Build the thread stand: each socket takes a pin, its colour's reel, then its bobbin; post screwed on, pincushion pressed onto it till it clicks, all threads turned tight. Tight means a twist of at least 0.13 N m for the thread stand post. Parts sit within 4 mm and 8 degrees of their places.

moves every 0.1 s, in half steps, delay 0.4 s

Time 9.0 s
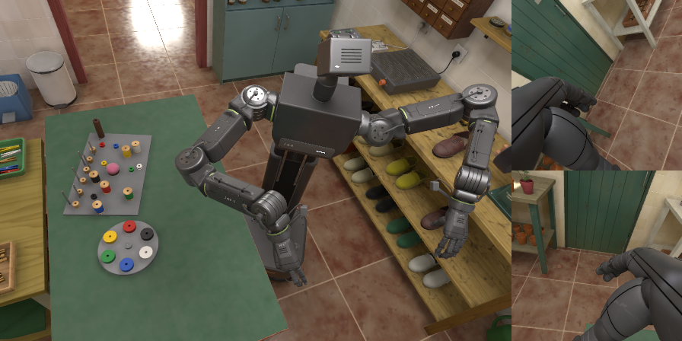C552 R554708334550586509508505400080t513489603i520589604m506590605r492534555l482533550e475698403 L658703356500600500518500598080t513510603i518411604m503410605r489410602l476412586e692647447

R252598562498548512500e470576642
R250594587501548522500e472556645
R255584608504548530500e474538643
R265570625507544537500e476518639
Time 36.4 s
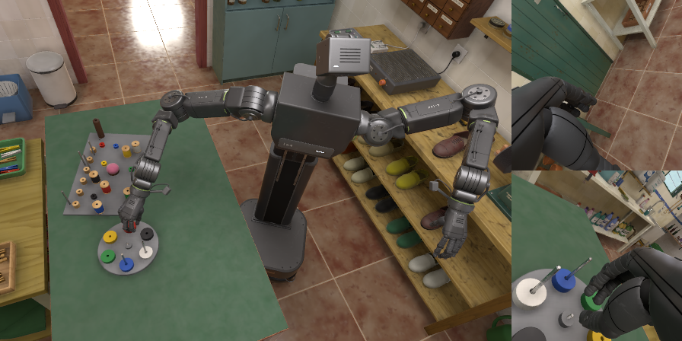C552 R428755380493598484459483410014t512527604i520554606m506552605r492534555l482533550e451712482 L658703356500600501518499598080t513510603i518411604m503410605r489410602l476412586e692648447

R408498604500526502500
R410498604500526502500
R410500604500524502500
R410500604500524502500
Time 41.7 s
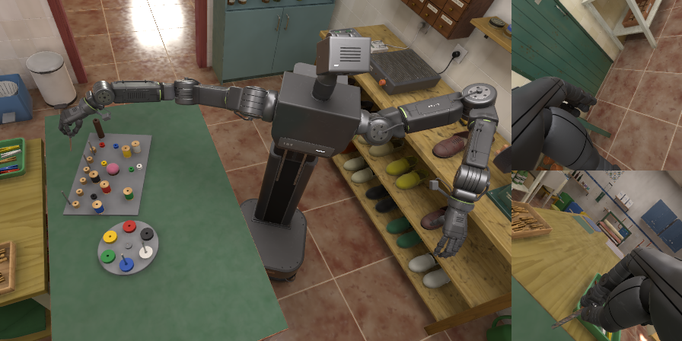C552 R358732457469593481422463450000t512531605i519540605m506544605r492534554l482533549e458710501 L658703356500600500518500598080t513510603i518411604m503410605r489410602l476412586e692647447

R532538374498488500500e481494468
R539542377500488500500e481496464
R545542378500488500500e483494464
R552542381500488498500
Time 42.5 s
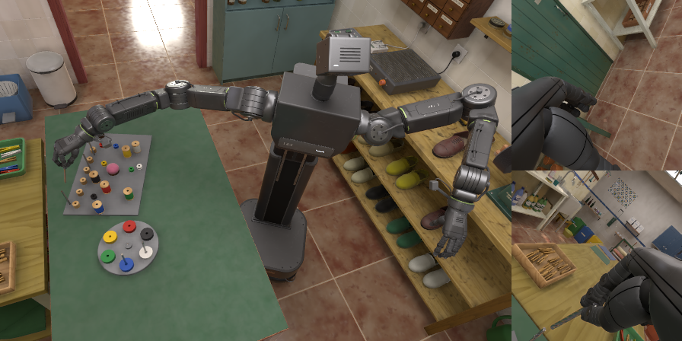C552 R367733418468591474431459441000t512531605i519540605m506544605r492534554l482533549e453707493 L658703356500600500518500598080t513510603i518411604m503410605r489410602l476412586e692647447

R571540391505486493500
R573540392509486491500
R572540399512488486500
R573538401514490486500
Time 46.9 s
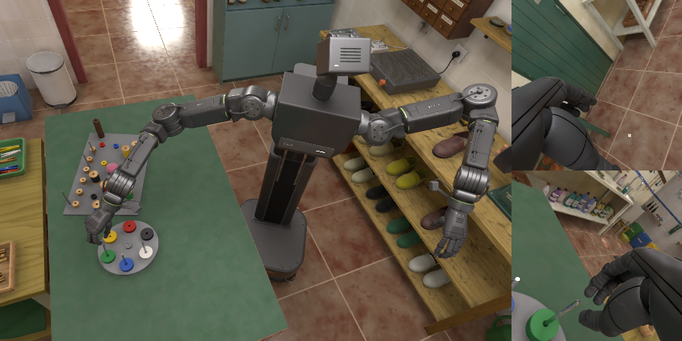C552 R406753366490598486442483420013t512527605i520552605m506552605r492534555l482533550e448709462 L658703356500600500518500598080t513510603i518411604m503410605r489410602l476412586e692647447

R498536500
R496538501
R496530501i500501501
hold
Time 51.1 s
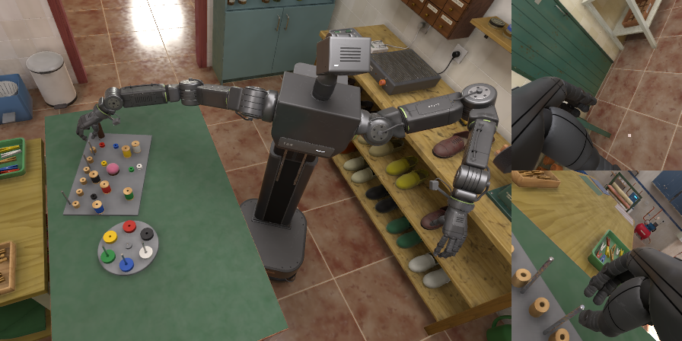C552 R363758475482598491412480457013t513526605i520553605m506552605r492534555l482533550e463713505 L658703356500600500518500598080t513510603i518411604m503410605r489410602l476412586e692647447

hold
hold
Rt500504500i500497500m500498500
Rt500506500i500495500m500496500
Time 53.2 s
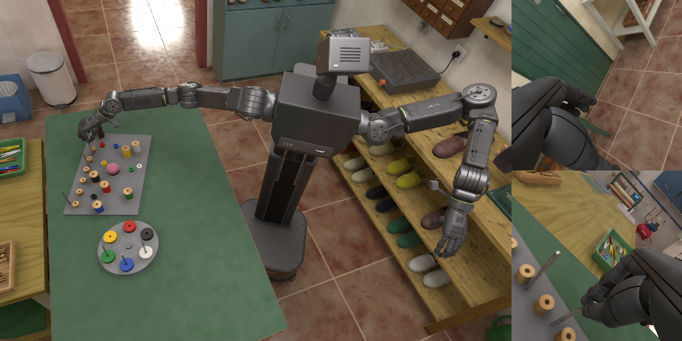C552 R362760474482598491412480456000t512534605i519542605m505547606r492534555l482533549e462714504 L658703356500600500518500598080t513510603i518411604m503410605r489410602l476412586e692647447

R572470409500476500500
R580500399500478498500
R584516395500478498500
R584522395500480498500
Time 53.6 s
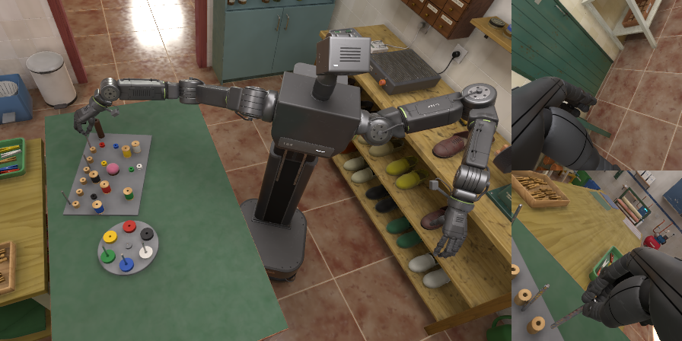C552 R366743470484598490418481447000t512535604i520545605m505547605r492534555l482533549e462712505 L658703356500600500518500598080t513510603i518411604m503410605r489410602l476412586e692648447

R584522395500480498500
R584522395500480498500e506512497
R584522395500480498500e499508492
R584522395500480498500e494506487
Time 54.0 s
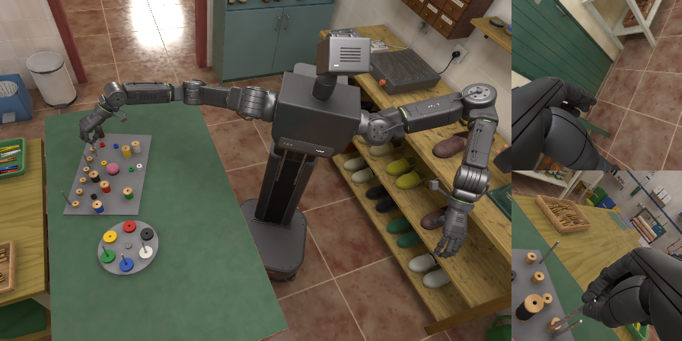C552 R378740454485598489425481436000t512535604i520545605m505547605r492534555l482533549e465716507 L658703356500600500518500598080t513510603i518411604m503410605r489410602l476412586e692647447

R586522393497480496500
R586522393498480498500
R584522395500478498500
R584522395500478498500
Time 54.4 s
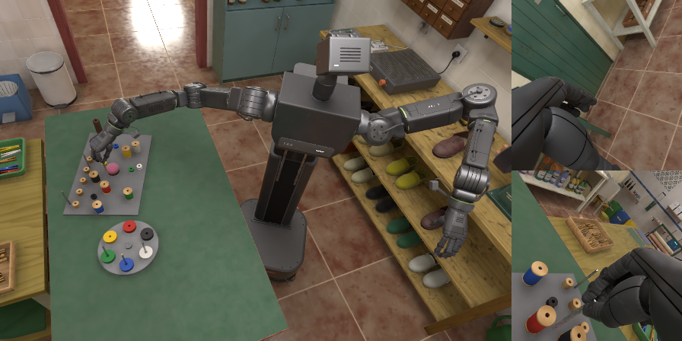C552 R390743438486598488432482429000t512535604i520545605m505547605r492534555l482533549e467718507 L658703356500600500518500598080t513510603i518411604m503410605r489410602l476412586e692647447

R584522395500480498500
R584522395500480498500
R584520395500480498500
R580518399498480498500e466488444
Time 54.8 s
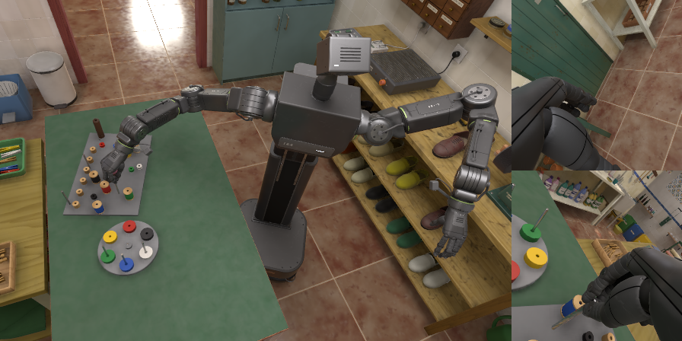C552 R406747417489598487442482421000t512535604i520545605m505547605r492534555l482533549e465719503 L658703356500600500518500598080t513510603i518411604m503410605r489410602l476412586e692647447

R574518409498482498500
R558516429498486498500
R543510447500490498500
R526506470
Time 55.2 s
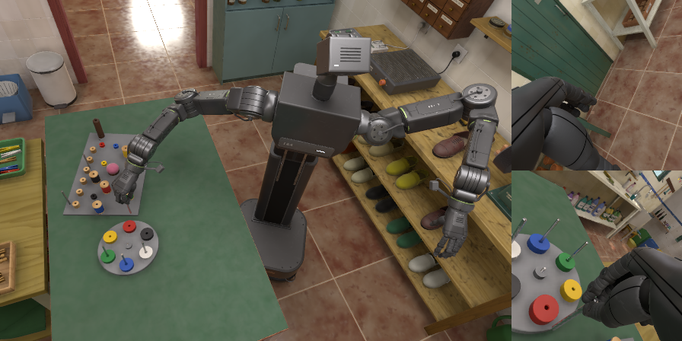C552 R418751401491599486450483415000t512535604i520545605m505547605r492534555l482533549e460720495 L658703356500600500518500598080t513510603i518411604m503410605r489410602l476412586e692647447

hold
hold
hold
hold
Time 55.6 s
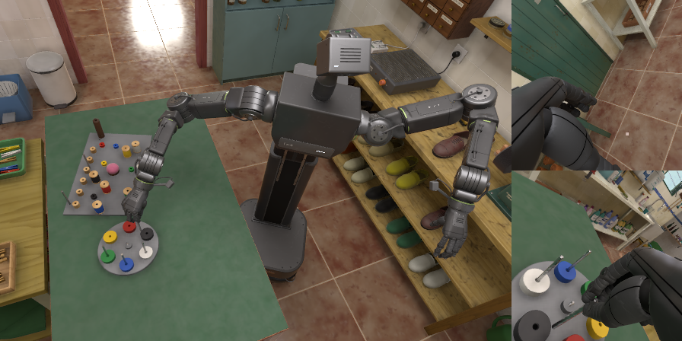C552 R430754385492599485459484410000t512535604i520545605m505547605r492534555l482533549e455718487 L658703356500600500518500598080t513510603i518411604m503410605r489410602l476412586e692648447

R508506511496500501500
R514512516
R517514518496500501500
R512512512
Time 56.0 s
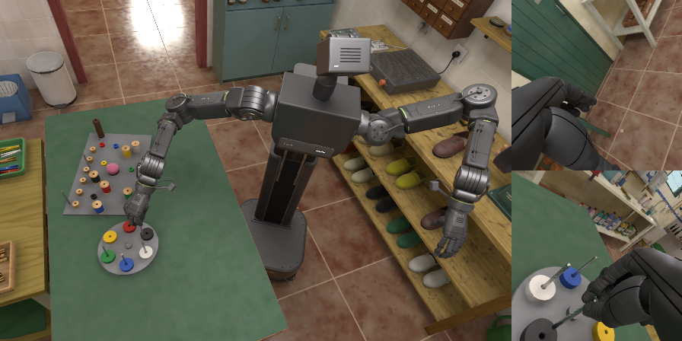C552 R432754383493599485460484410000t512535604i520545605m505547605r492534555l482533549e454717485 L658703356500600500518500598080t513510603i518411604m503410605r489410602l476412586e692648447

R505512507
R503512504
hold
hold
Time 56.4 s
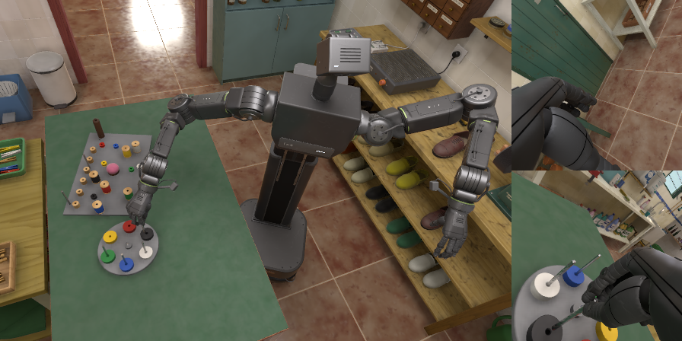C552 R433756385493598484460482410000t512535604i520545605m505547605r492534555l482533549e456720487 L658703356500600500518500598080t513510603i518411604m503410605r489410602l476412586e692648447

hold
R501502504t500502500
R501502506t500499500i500501500m501500500
R503500508t500494500i500505500m501503500
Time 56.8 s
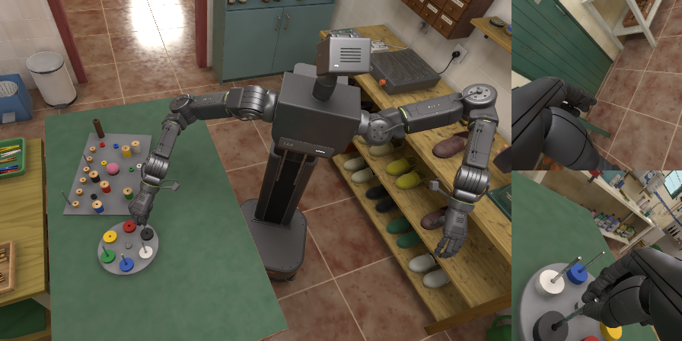C552 R434758386493598483460482410000t512535604i520545605m505546605r492534555l482533549e458721488 L658703356500600500518500598080t513510603i518411604m503410605r489410602l476412586e692648447

R503500508t500492500i500507500m500505500r500500501l500500501
R503496506t500493500i500507500m500505500
R501492504i500505500m500504500
R500480502t500498500i500503501
R501470504m500501500
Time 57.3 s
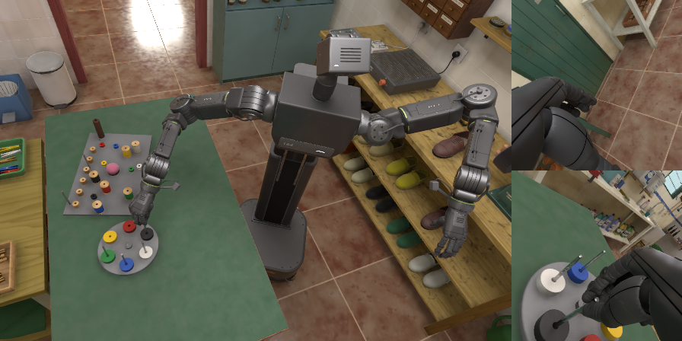C552 R434758386493598483460482410000t512534604i520546605m505547605r492534555l482533549e458721489 L658703356500600500518500598080t513510603i518411604m503410605r489410602l476412586e692648447

R497466508i500499500m500499500
R492472513m500499500
R492482511
hold
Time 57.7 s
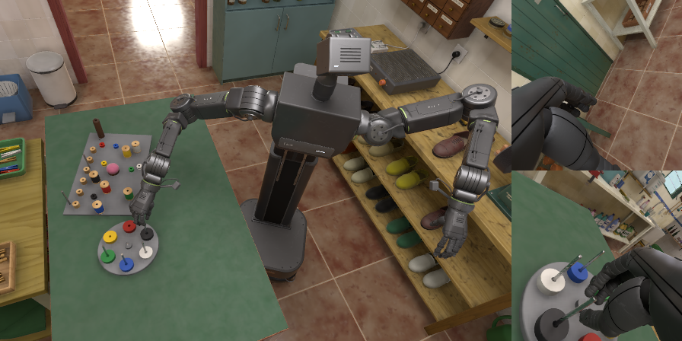C552 R434757387493598483460482410013t512527604i520553605m505553605r492534555l482533550e458721489 L658703356500600500518500598080t513510603i518411604m503410605r489410602l476412586e692648447

hold
hold
R503506506
R503512508
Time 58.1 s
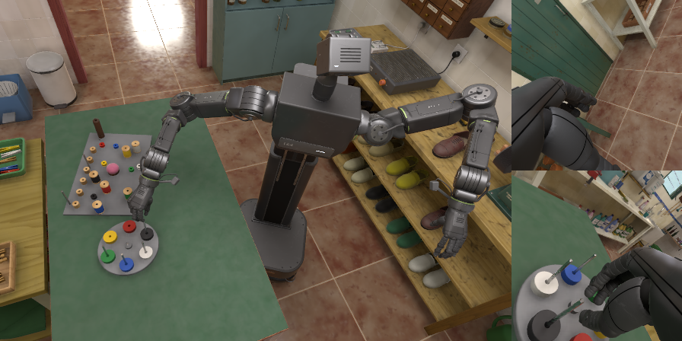C552 R434753388493598483460482410013t512527604i520553605m505552605r492534555l482533550e457719491 L658703356500600500518500598080t513510603i518411604m503410605r489410602l476412586e692648447

R503516508
R501518504
R500524502500500502500
R500528502
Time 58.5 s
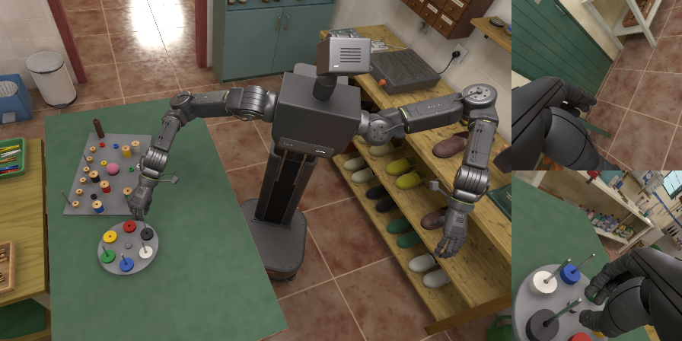C552 R433752389493598483460482410013t512527604i520552605m505552605r492534555l482533550e458719491 L658703356500600500518500598080t513510603i518411604m503410605r489410602l476412586e692648447

R498534502
R496536503
R496528501
hold
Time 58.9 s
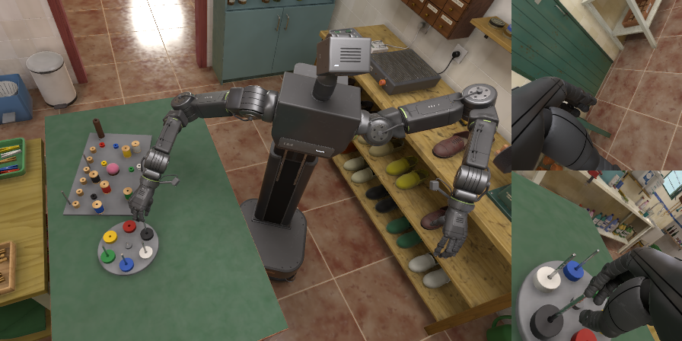C552 R433755389493598483460482410013t512527604i520552605m505552605r492534555l482533550e458720491 L658703356500600500518500598080t513510603i518411604m503410605r489410602l476412586e692648447

Ri500501501
Ri501501502
Ri501502502
R494520503
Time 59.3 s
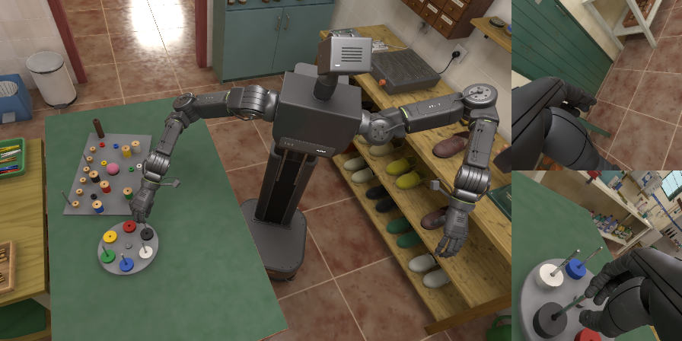C552 R434758389491598482460480411012t512527604i520551604m505552605r492534555l482533550e459722491 L659703357500600500518500598080t513510603i518411604m503410605r489410602l476412586e692647447

R493506505
R486490512504502497500i500503502
R460482534504508499500i500503501
R434478560502514500500
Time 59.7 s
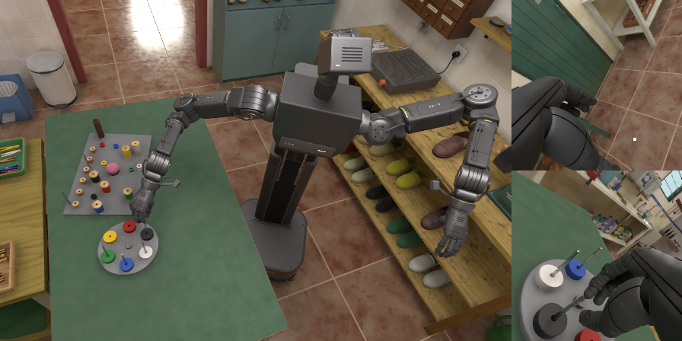C552 R434758389491598481460479411012t512527604i520550605m505552605r492534555l482533550e460722491 L659703357500600500518500598080t513510603i518411604m503410605r489410602l476412586e692647447

R415482585500518500500i500499499
R407488596500520500500e519486548
R401492599500520502500
R399496597500520502500
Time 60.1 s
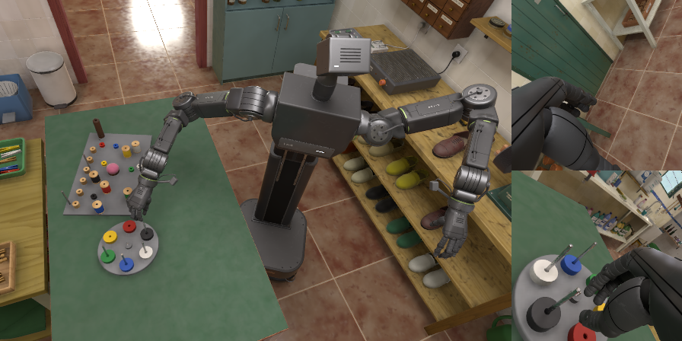C552 R431757391492598483459481411013t512527604i520554606m505552605r492534555l482533550e460721493 L658704356500600500518500598080t513510603i518411604m503410605r489410602l476412586e692648447

R399498595500520502500
R399500595500520502500
R401498595500518502500
R401498597500518502500
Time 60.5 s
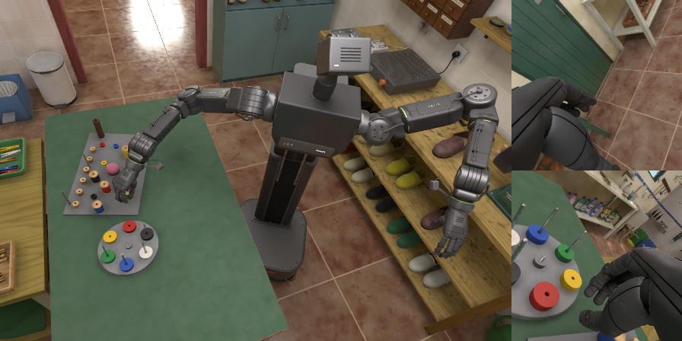C552 R416754406491598484449481416013t512527604i520553606m505552605r492534555l482533550e463719501 L658703356500600500518500598080t513510603i518411604m503410605r489410602l476412586e692647447

R401500597500520502500
R401500597500520502500
R401502597500520502500
R401502595500520502500e479484483
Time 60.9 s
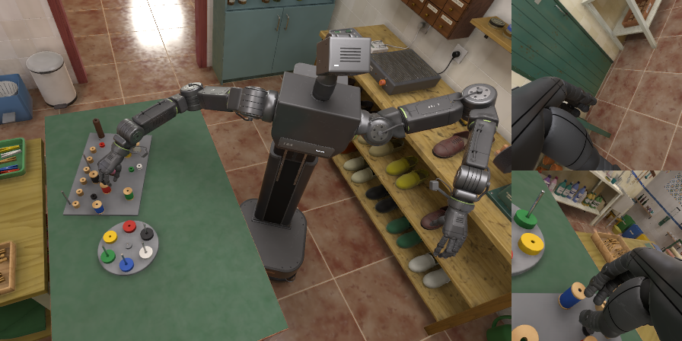C552 R397754425488598485439481423013t512527604i520553605m505552605r492534555l482533550e465718505 L658703356500600500518500598080t513510603i518411604m503410605r489410602l476412586e692647447

R404504591500520502500e474482475
R411506584500518502500e471482470
R431508569500516502500
R451510550500512502500
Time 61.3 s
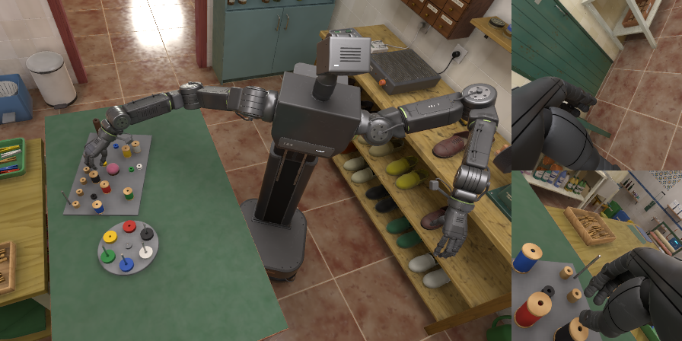C552 R380755442486598486431480430013t512527604i520553605m505552605r492534555l482533550e464716504 L658703356500600500518500598080t513510603i518411604m503410605r489410602l476412586e692647447

R474506528
hold
hold
hold
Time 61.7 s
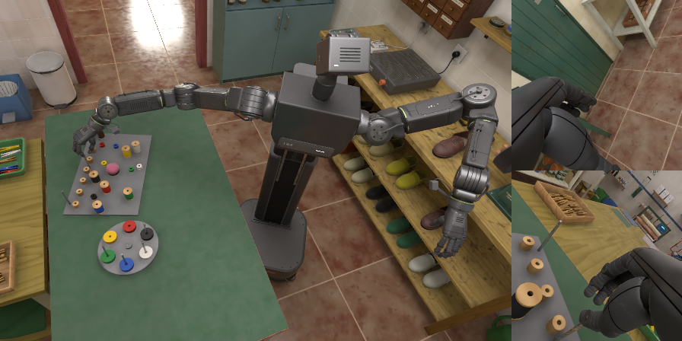C552 R366756455485598487425480438013t512527604i520553605m505552605r492534555l482533550e459714500 L658703356500600500518500598080t513510603i518411604m503410605r489410602l476412586e692648447

R500500500
Re502518488
R500498500e506538473
Re508552460
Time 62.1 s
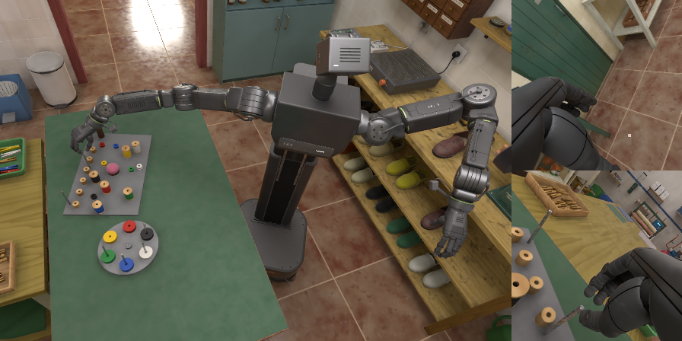C552 R363757458484598487423480439013t512527604i520553605m505552605r492534555l482533550e458713498 L658703356500600500518500598080t513510603i518411604m503410605r489410602l476412586e692648447

Re509552452
Re506548447
Re504542441
Re503536435
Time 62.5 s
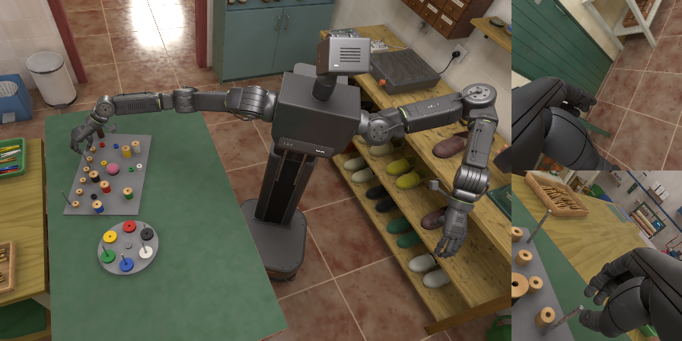C552 R363757458484598487423480439013t512527604i520553605m505552605r492534555l482533550e458716496 L658703356500600500518500598080t513510603i518411604m503410605r489410602l476412586e692648447

Re500526441
hold
hold
hold
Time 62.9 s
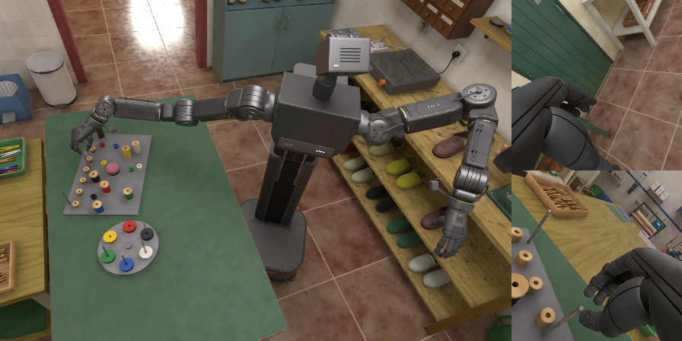C552 R363757458484598487423479439013t512527604i520553605m505552605r492534555l482533550e459724487 L658703356500600500518500598080t513510603i518411604m503410605r489410602l476412586e692648447

hold
R500512500500502500500
R498524498502502500500
R497534496
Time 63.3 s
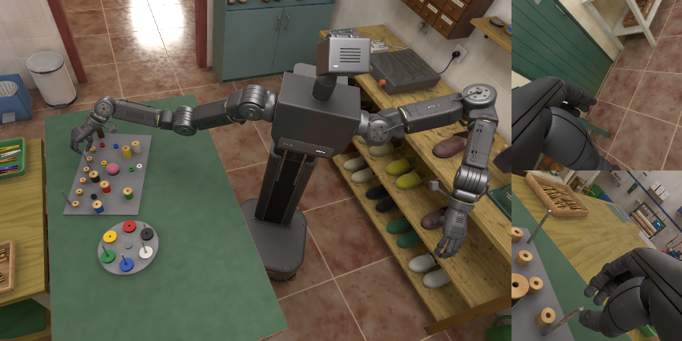C552 R363757458484598487423480439013t512527604i520553605m505552605r492534555l482533550e459728480 L658703356500600500518500598080t513510603i518411604m503410605r489410602l476412586e692648447

R498530498
R500520500
hold
R502502502
hold
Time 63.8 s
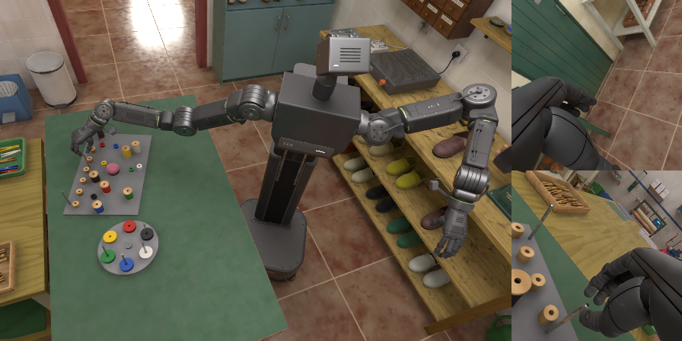C552 R363759457484598488423480439013t512527604i520553605m505552605r492534555l482533550e459728479 L658703356500600500518500598080t513510603i518411604m503410605r489410602l476412586e692648447

hold
Rt500505500i500494500m500495500
hold
Ri500494500m500495500
Rt500504500i500494500m500495500
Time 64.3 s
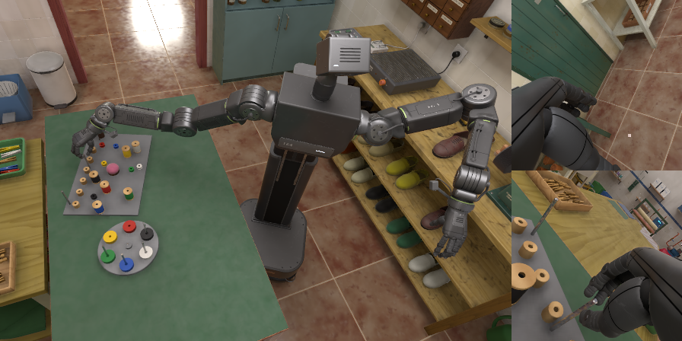C552 R362763457484598488423480440013t512527604i520553605m505552605r492534555l482533550e459728479 L658703356500600500518500598080t513510603i518411604m503410605r489410602l476412586e692648447

Rt500504500i500495500m500495500
Rt500504500m500496500
Rt500501499i499497499m500500499
Rr500500499l501500499
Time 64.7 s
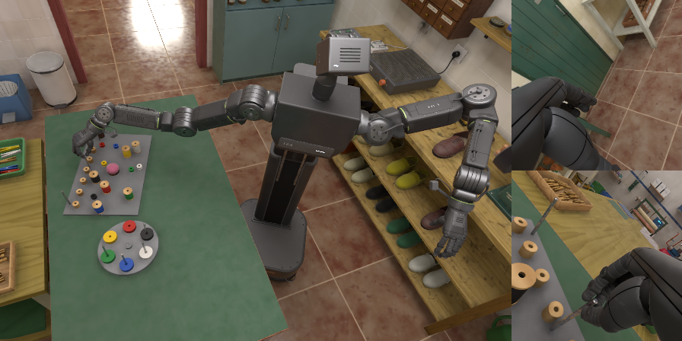C552 R362763457484598488423480440002t513532604i520546606m505547605r492534555l482533550e459728479 L658703356500600500518500598080t513510603i518411604m503410605r489410602l476412586e692648447

hold
hold
hold
R502478500
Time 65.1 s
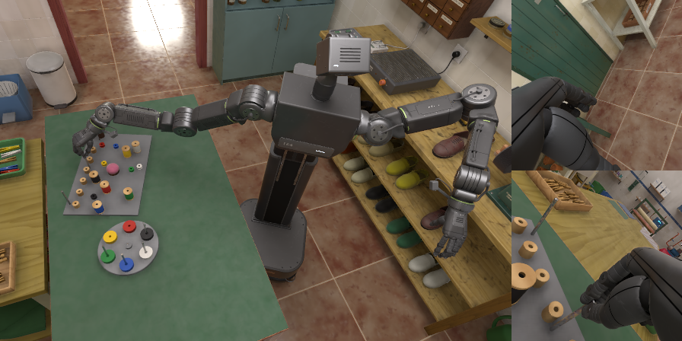C552 R362763457484598488423480440000t512533605i521543606m505544606r492534555l482533550e459728479 L658703356500600500518500598080t513510603i518411604m503410605r489410602l476412586e692648447

R502454500500498500500
R504420497500496500500
R505396493500494498500
R511380480500494498500e484468514
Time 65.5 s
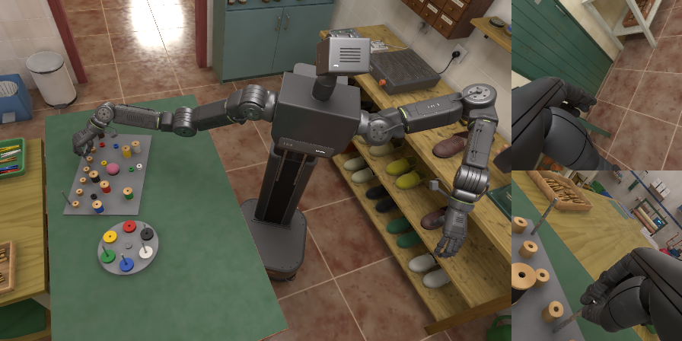C552 R362763457484598488423480440000t512533604i520543606m505545605r492534555l482533549e459728479 L658703356500600500518500598080t513510603i518411604m503410605r489410602l476412586e692648447

R519382463500492498500e484462529
R533410435500490500500e494470539
R548448410500490500500e501486534
R557490393500490498500e510508515
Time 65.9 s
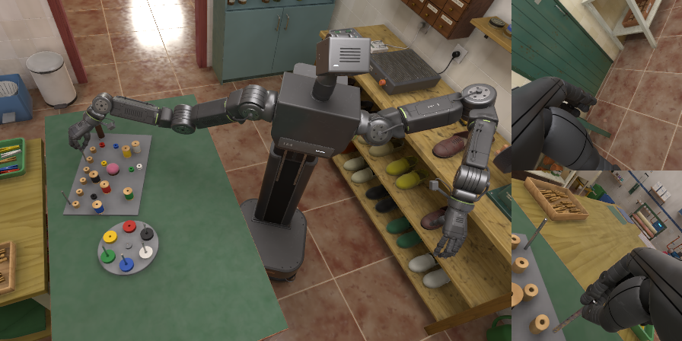C552 R363752457485598488424481438000t512533604i520543606m505545605r492534555l482533549e458726480 L658703356500600500518500598080t513510603i518411604m503410605r489410602l476412586e692648447

R560518386500492498500
R560534384500492498500
R560536382500492498500
R562538382498492498500
